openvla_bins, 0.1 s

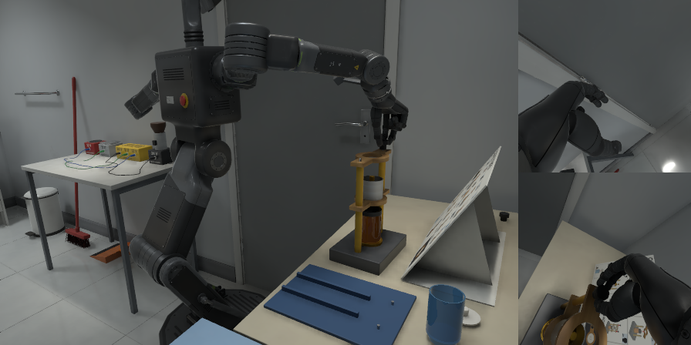R 338 -88 991, 4 96 27, 75 -21 63, 20, tips 14 29 124, 24 63 126, 6 64 125, -10 40 62, -21 40 56. L -223 -325 1814, 5 96 27, -70 23 -68, 70, tips 15 -4 124, 24 -89 126, 6 -90 126, -10 -40 66, -22 -39 59. Base. Camera 503, -5 -96 -27

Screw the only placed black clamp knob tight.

128 128 128 128 152 134 15 128 128 128 128 128 128 128 128 128 128 128 128 128 128 128 128 128 128 128 128 128 187 128 128 128 128 128 128 128 128 128 128 128 128 128 128 128 128 128 128
